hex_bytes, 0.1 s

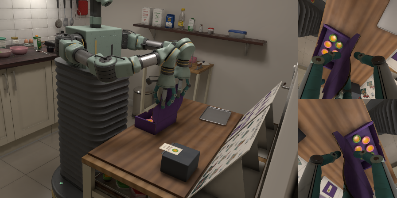R 105 461 1129, -2 100 2, 11 -1 99, 38, tips 0 -27 147, 23 13 146, -23 13 146. L 186 448 1242, -2 100 2, 91 1 41, 38, tips 0 27 147, 23 -13 146, -23 -13 147. Base. Camera 1454, 3 37 93, 100 -8 0

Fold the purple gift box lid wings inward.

800800800800800800BB38008008008008008008008008008017FB808800800800BB3800800800800800800800800800800800800
